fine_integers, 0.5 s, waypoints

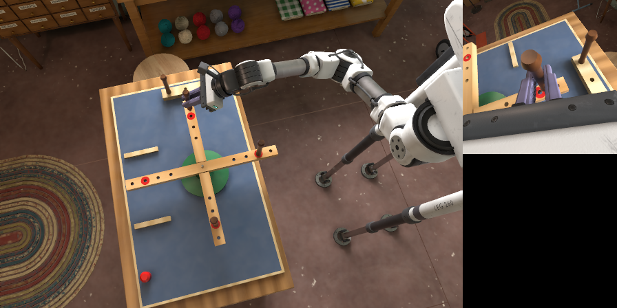R 785 -319 163, 81 -13 -57, -16 -99 0, 14. Base. Camera 756 177 1062, -7 -31 -95, -97 22 0
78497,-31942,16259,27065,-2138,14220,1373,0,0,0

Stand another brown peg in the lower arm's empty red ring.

78617,-30714,15949,27136,-2148,14107,46,2,0,0
